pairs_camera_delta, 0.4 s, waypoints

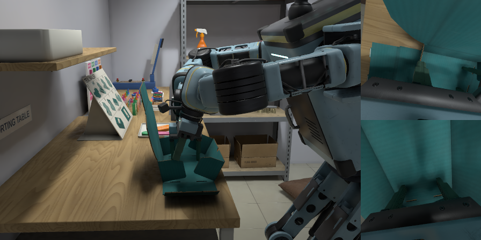R 17 132 1206, 0 97 24, -100 2 -4, 78. L -11 106 1012, -30 92 23, -3 -25 97, 0. Base. Camera 439, -1 -97 -25

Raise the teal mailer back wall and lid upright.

R: position x=-1 y=+7 z=+2 rotation rx=+0.0 ry=+0.5 rz=+0.2 grip=+1 | L: position x=+4 y=+19 z=+3 rotation rx=-0.2 ry=-0.3 rz=+0.1 | base forward=+0 left=+0 turn_left=+0.0
